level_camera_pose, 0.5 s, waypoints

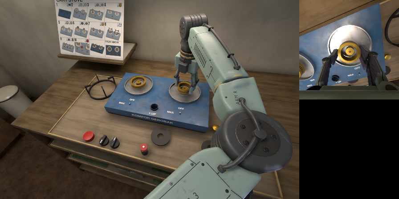R 120 436 466, 0 100 0, 80 0 -60, 60. Base. Camera 554, -6 74 67, 100 8 0
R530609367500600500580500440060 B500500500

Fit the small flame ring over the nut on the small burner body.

R530611367500600500580500440051
